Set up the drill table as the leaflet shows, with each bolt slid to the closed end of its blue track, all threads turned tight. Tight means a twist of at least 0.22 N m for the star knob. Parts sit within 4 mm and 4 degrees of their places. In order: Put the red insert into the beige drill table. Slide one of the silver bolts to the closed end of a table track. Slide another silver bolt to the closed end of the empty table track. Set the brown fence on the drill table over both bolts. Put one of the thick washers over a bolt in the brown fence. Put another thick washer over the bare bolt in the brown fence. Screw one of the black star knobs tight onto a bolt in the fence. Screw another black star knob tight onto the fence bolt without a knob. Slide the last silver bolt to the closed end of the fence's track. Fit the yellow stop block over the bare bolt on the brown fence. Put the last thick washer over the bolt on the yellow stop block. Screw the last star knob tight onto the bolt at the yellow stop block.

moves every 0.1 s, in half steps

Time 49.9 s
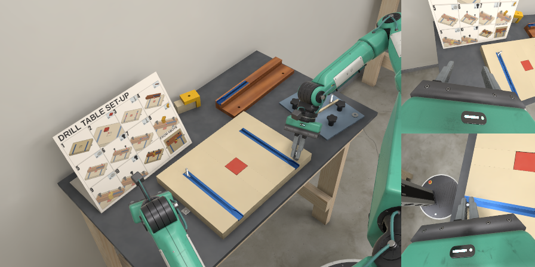C546 R558782487475582448410500543006e649714565 L442751428471567568592501538070e506756323

R492510472500484500500
hold
hold
hold
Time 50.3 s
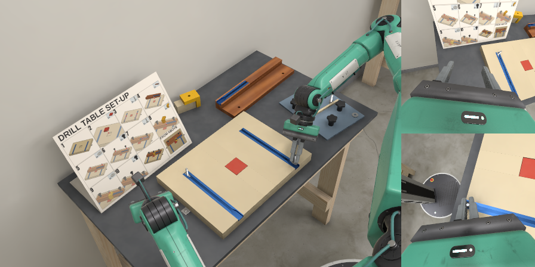C546 R557783484477582447408500539006e644716565 L442751428471567568592501538070e506756323

hold
hold
hold
R502500500
hold
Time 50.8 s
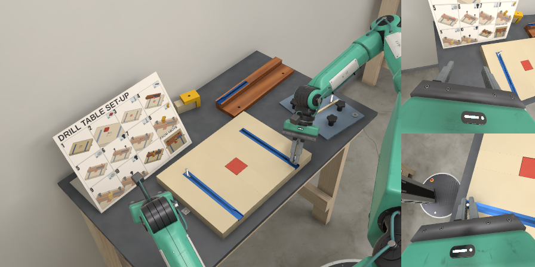C546 R557783485477582447408500540006e644716565 L442751428471567568592501538070e506756323

hold
hold
hold
hold
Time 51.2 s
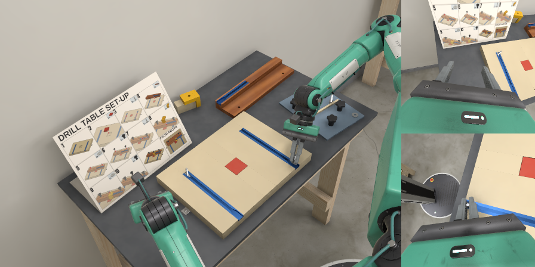C546 R557783485477582447408500540006e644716565 L442751428471567568592501538070e506756323

hold
R501508496
R501518494502500502500
R503520494
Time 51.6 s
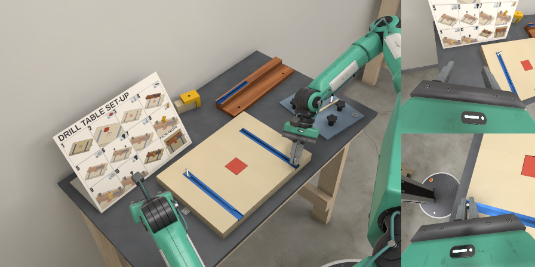C546 R557786484476582448408499539006e643717565 L442751428471567568592501538070e506756323

R503516496
hold
R500504502
R492504509
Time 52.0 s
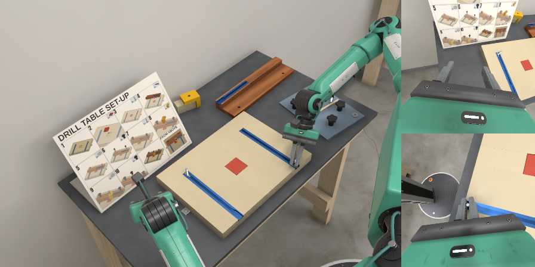C546 R557787484476582447408499540006e643718565 L442751428471567568592501538070e506756323

R485504516
R481504519
R480504521
R480504523
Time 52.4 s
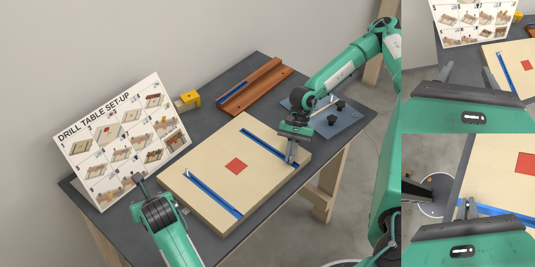C546 R553787488477582447408499539006e642718565 L442751428471567568592501538070e506756323

R478504525
R466504535
R453504549
R443504562
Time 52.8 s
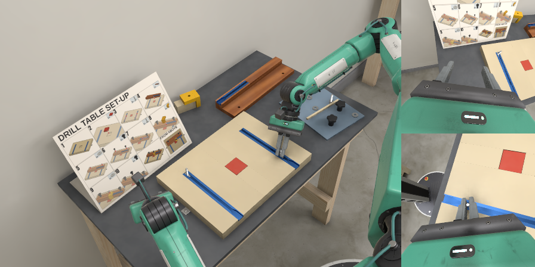C546 R545787497477582447408499539006e640718565 L442751428471567568592501538070e506756323

R438504567
R436502568e460506499
R436502568e455500501
R434502568e454506498
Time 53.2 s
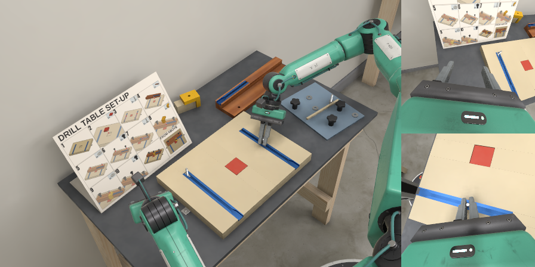C546 R531787511477582447408499539006e632719565 L442751428471567568592501538070e506756323

R437502564e454512496
R449502552e460512495
R459502542e466506496
R466502533
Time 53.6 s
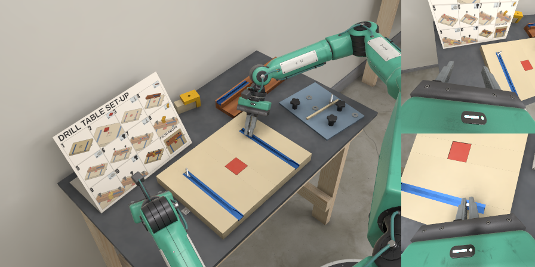C546 R521787523477582447408499539006e625721565 L442751428471567568592501538070e506756323

R471502528
R481502515
hold
hold
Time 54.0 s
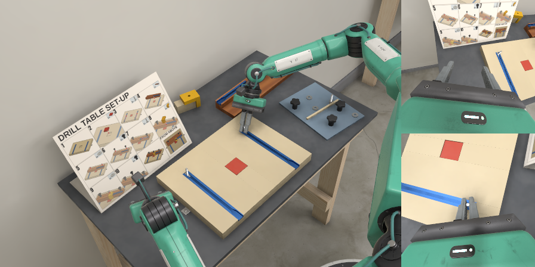C546 R518787526477582448408499540006e621721564 L443751428471567568592501538070e506756323

hold
R498502498
R496502499
R494502501
R493502503
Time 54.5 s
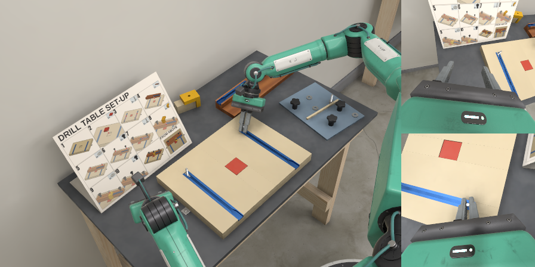C546 R517787527477582447408499540006e621721564 L442751428471567568592501538070e506756323

R493502503
R500498498500500500500
R500500498502500502500
hold
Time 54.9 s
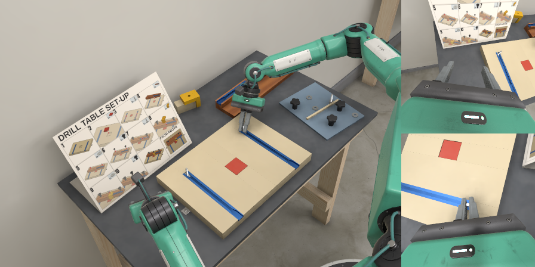C546 R517787527477582447408499539006e620721564 L442751428471567568592501538070e506756323

hold
hold
hold
R500498498500500500500
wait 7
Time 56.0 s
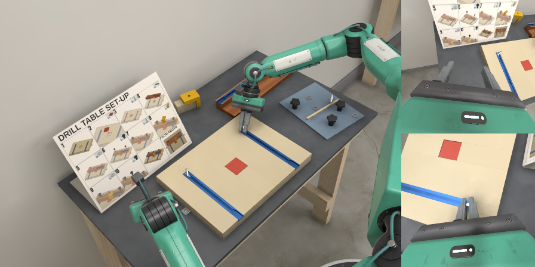C546 R517787527477582447408500539006e621721564 L442751428471567568592501538070e506756323

hold
R502498498500500500518
hold
hold
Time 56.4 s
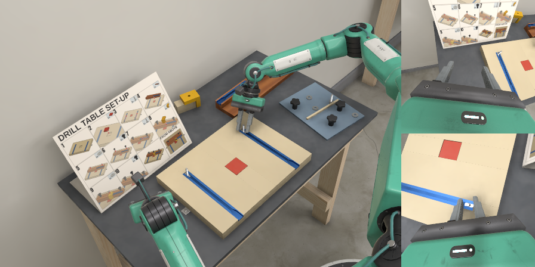C546 R517787527477582447408500539024e621721564 L442751428471567568592501538070e506756323

hold
R500486500500504502500
R497462504502510502500
R497446516502526502540
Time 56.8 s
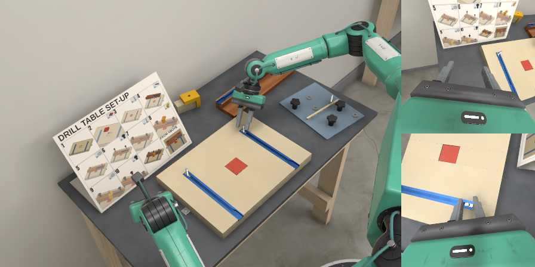C546 R517782528473582449410498544024e622720564 L442751428471567568592501538070e506756323

R496448534500550502500
R498462548497568504500
R499476555497574504500
R499486557499574504500
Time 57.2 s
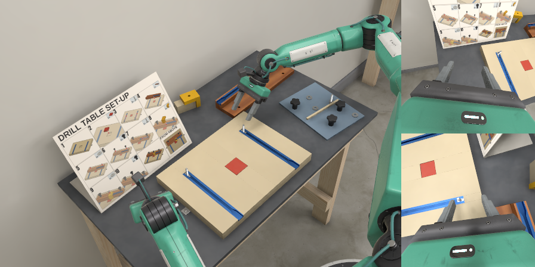C546 R516775539450580467442498582064e633715566 L443751428471567568592501538070e506756323

R499492557500576502500
R499494557498576502500
R503496557497578504500
R505498558499576504500
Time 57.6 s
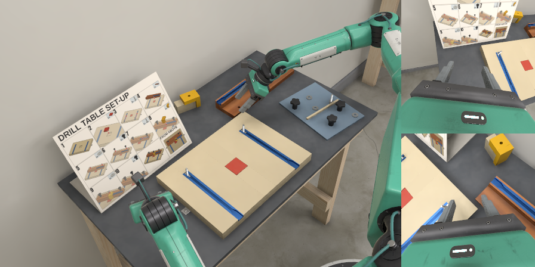C546 R516774551439579498495499600064e640713566 L442751428471567568592501538070e506756323

R506498560500576502500e492498501
R506498560500578502500
R509496558502578502500
R511498557502576502500
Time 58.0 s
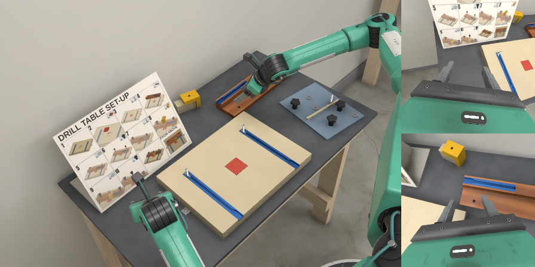C546 R517774564446578531549499587064e637714566 L442751428471567568592501538070e506756323

R513498557502578502500
R515496557502578502500e443508499
R515496555502578500500e438510496
R515496555502578500500e432516493
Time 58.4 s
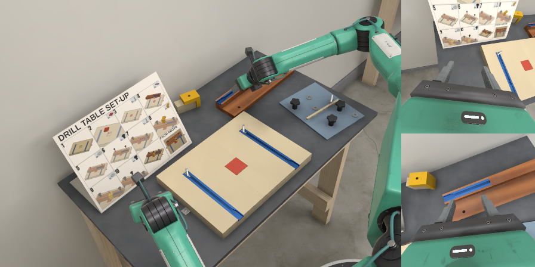C546 R519774577470577556588500547064e628716565 L442751428471567568592501538070e506756323

R518500552502576500500e431516490
R518498550504576501500e427516488
R516494547504576501500e425512486
R517498543502576498500e424514481
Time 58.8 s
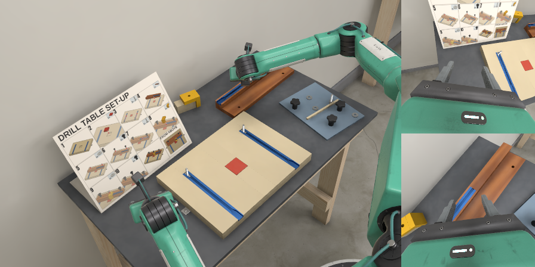C546 R523774588505576565600500492064e614719563 L442751428471567568592501538070e506756323

R519498544502578498500e420512479
R517502541502574500500
R516504539504572501500
R515508533502564500500
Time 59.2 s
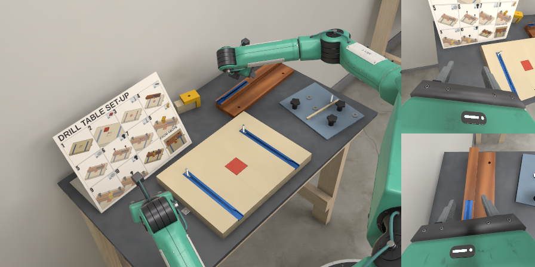C546 R526775597538575553581500441064e599722558 L442751428471567568592501538070e506756323

R511516522502546500500
R508518512502526500500
R504510503502510500500
hold
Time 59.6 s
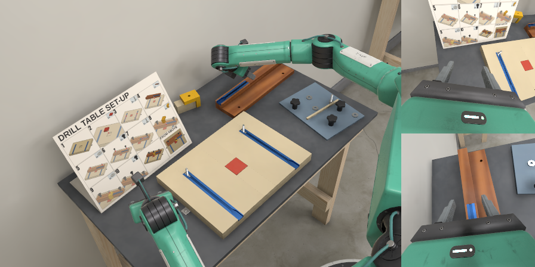C546 R527779600547575546569501428064e592724555 L442751428471567568592501538070e506756322

R502496498500500500500
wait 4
R500496498
hold
hold
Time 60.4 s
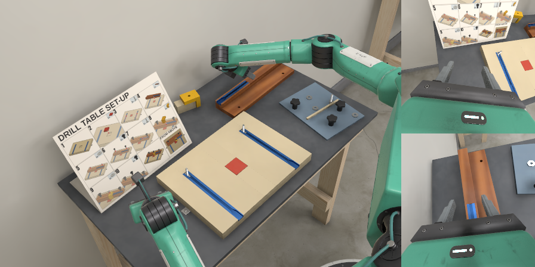C546 R527778600547575546569501428064e592724555 L442751428471567568592501538070e506756323

hold
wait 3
R515516507500500500490
R526534514
R524540516502500498500
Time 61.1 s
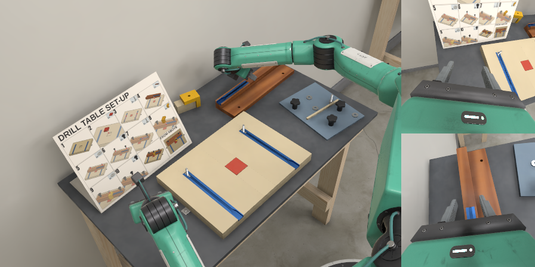C546 R530783602548575546569501428054e593725555 L442751428471567568592501538070e506756323

R514536511
R510534504
R506530501
R504518499
